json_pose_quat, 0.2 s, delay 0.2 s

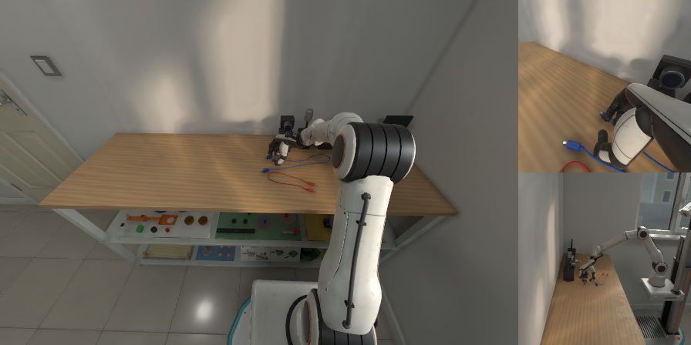R 707 117 17, -16 44 -88, 95 32 -2, 10, tips 24 43 155, 25 87 156, 9 62 106, -14 57 94, -30 55 85. Base. Camera 20 158 614, 71 2 -71, 3 -100 0
{"arm": {"position": [0.707, 0.117, 0.017], "rotation": [0.200, -0.569, -0.786, -0.134], "gripper": 0.010, "thumb": [0.024, 0.043, 0.155], "index": [0.025, 0.087, 0.156], "middle": [0.009, 0.062, 0.106], "ring": [-0.014, 0.057, 0.094], "little": [-0.030, 0.055, 0.085]}, "base": [0.000, 0.000, 0.000]}

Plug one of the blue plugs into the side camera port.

{"arm": {"position": [0.716, 0.114, 0.022], "rotation": [0.198, -0.603, -0.761, -0.136], "gripper": 0.017, "index": [0.023, 0.096, 0.159], "little": [-0.030, 0.056, 0.085]}}
